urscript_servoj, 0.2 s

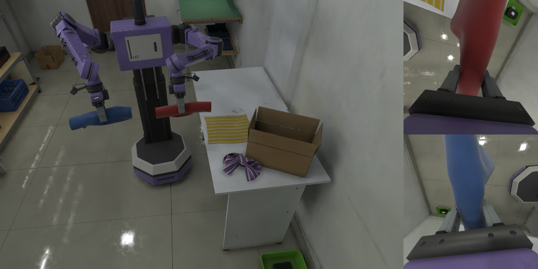R joints 138 23 29 79 119 71 90, 625 -240 358, 21 2 -98, -97 -8 -21, 50. L joints 94 28 97 79 45 106 106, 631 111 338, 31 -1 -95, 95 -3 31, 50. Torso joints 798. Base. Camera 1635 -34 1102, -71 17 -68, 24 97 -1
servoj([2.4008, 0.4096, 0.4992, 1.3813, 2.0715, 1.2305, 1.5679]) # right
rq_move(120) # right
servoj([1.6362, 0.4845, 1.6883, 1.3827, 0.7823, 1.8432, 1.8435]) # left
rq_move(120) # left
set_torso([0.798])
set_base([0.000, 0.000, 0.0000])

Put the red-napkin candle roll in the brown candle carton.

servoj([2.4042, 0.4101, 0.4988, 1.3843, 2.0708, 1.2308, 1.5689]) # right
rq_move(147) # right
servoj([1.6376, 0.4862, 1.6887, 1.3863, 0.7820, 1.8446, 1.8448]) # left
rq_move(147) # left
set_base([0.009, 0.000, 0.0000])
